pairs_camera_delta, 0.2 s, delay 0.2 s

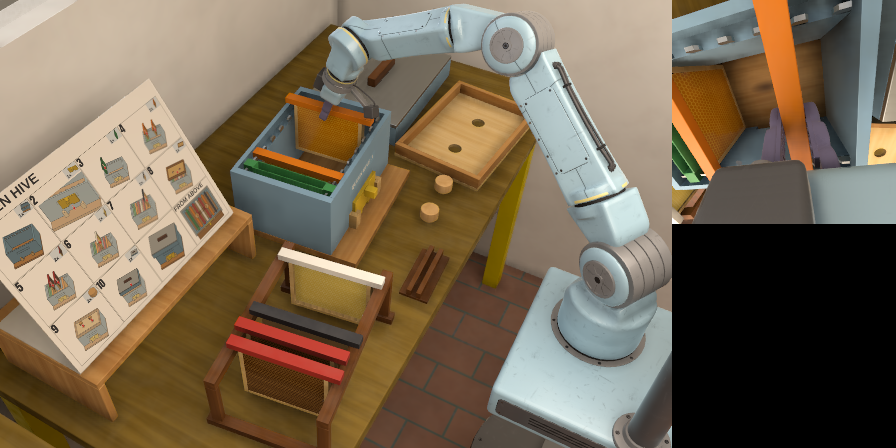R -22 -234 1530, -30 57 77, 41 -65 64, 20. Camera 1125, 0 -70 -72

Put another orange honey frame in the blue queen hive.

position x=+1 y=+10 z=+9 rotation rx=+0.1 ry=+0.1 rz=-0.1 grip=-6
